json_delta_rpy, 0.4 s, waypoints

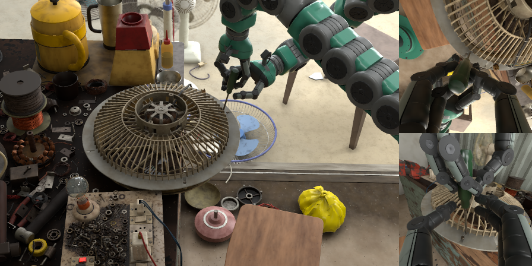R 777 -57 149, 51 86 -7, 85 -49 20, 30, tips 0 -24 145, 12 23 146, -12 23 147. L 778 -54 186, 3 -1 -100, 99 -15 3, 1, tips 0 12 144, 12 -19 146, -12 7 141. Camera 435 1195 1163, 24 -70 -67, -94 -35 3

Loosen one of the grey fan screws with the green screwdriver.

{"right": {"position": {"x": 1.3, "y": 1.3, "z": -1.0}, "rotation": {"roll": 3.7, "pitch": -1.2, "yaw": 0.5}, "grip": 0.20, "thumb": {"thumb_x": 0.0, "thumb_y": 1.1, "thumb_z": 0.0}, "index": {"index_x": 0.0, "index_y": -1.0, "index_z": 0.0}, "middle": {"middle_x": 0.0, "middle_y": -1.1, "middle_z": 0.0}}, "left": {"grip": 0.00, "thumb": {"thumb_x": 0.0, "thumb_y": -20.1, "thumb_z": -9.6}, "index": {"index_x": 0.0, "index_y": 27.9, "index_z": -13.0}, "middle": {"middle_x": 0.0, "middle_y": 7.4, "middle_z": -5.0}}}
